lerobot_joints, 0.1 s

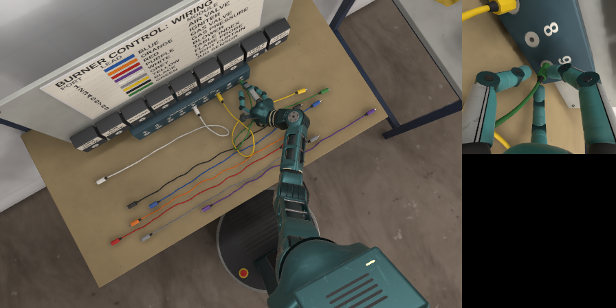R joints 40 17 64 56 -81 -14, 579 -182 40, 94 3 -34, 20 -86 47, 25, tips 0 -21 153, 18 11 153, -18 10 153. Torso joints 727. Base. Camera 269 62 1281, 11 -6 -99, -51 -86 0
{"j1.pos": 40.2, "j2.pos": 17.2, "j3.pos": 64.4, "j4.pos": 56.3, "j5.pos": -80.9, "j6.pos": -13.6, "grip.pos": 17, "thumb_x.pos": 0.0, "thumb_y.pos": -20.9, "thumb_z.pos": 152.7, "index_x.pos": 18.5, "index_y.pos": 10.7, "index_z.pos": 153.0, "middle_x.pos": -18.1, "middle_y.pos": 10.5, "middle_z.pos": 152.7, "t1.pos": 726.6, "forward.pos": 0.0, "left.pos": 0.0, "turn_left.pos": 0.0}

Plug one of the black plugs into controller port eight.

{"j1.pos": 40.4, "j2.pos": 16.9, "j3.pos": 65.3, "j4.pos": 56.3, "j5.pos": -81.3, "j6.pos": -13.3, "grip.pos": 17, "thumb_x.pos": 0.0, "thumb_y.pos": -20.7, "thumb_z.pos": 152.9, "index_x.pos": 17.9, "index_y.pos": 10.3, "index_z.pos": 153.1, "middle_x.pos": -17.9, "middle_y.pos": 10.2, "middle_z.pos": 152.8, "t1.pos": 726.6, "forward.pos": 0.0, "left.pos": 0.0, "turn_left.pos": 0.0}
